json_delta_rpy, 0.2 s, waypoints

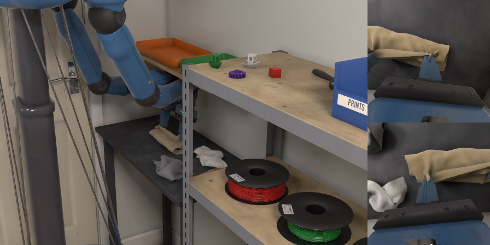R 489 31 50, -18 -1 -98, -6 100 0, 2. L 474 173 59, -20 -1 -98, 3 100 -1, 2. Base. Camera -527 -1724 899, 47 81 -36, 86 -50 0

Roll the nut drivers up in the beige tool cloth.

{"right": {"position": {"x": 13.0, "y": -1.3, "z": -5.8}, "rotation": {"roll": -0.5, "pitch": 1.4, "yaw": 0.1}, "grip": 0.03}, "left": {"position": {"x": 9.9, "y": 2.0, "z": -4.0}, "rotation": {"roll": 0.6, "pitch": 2.5, "yaw": -0.2}, "grip": 0.03}, "base": {"forward": 0.2, "left": 0.0, "turn_left": 0.0}}
